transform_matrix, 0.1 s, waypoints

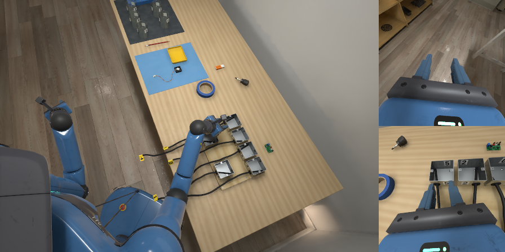R 680 -252 90, 64 -43 -64, -56 -83 0, 34. L 377 506 162, 35 74 -57, 91 -42 0, 48. Base. Camera 172 -225 1048, 40 12 -91, 41 -91 6
right matrix: 0.532 -0.558 0.637 0.680 -0.358 -0.830 -0.428 -0.252 0.768 0.000 -0.641 0.090; gripper: 0.034
left matrix: 0.239 0.907 0.347 0.377 0.518 -0.421 0.744 0.506 0.821 0.002 -0.571 0.162; gripper: 0.048
base: 0.000 0.000 0.000

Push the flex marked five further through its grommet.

right matrix: 0.529 -0.558 0.639 0.673 -0.358 -0.830 -0.429 -0.250 0.770 -0.002 -0.638 0.105; gripper: 0.054
left matrix: 0.252 0.901 0.354 0.377 0.518 -0.434 0.737 0.506 0.818 -0.003 -0.576 0.162
